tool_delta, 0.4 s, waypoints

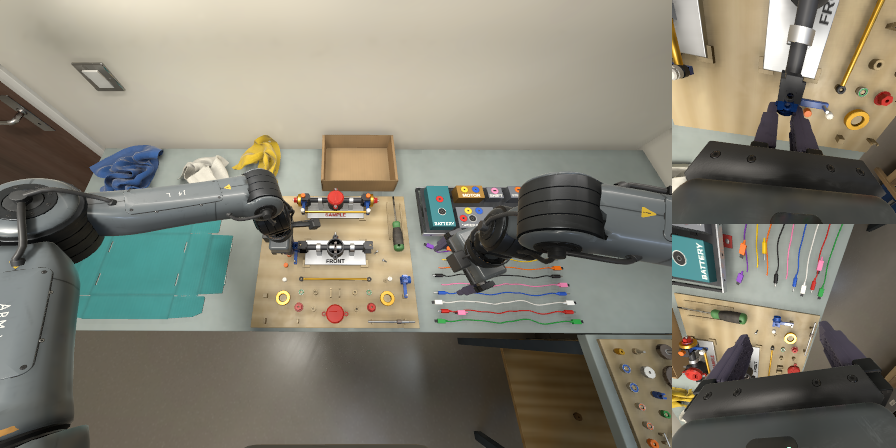R 261 546 135, 0 100 0, 33 0 -94, 94. L -140 694 236, 0 100 0, 0 0 -100, 21. Base. Head 0 66. Camera 768, 0 91 41, 100 0 0

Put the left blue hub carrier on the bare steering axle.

R500500500500499500500 L513500501499500500479 B500500499
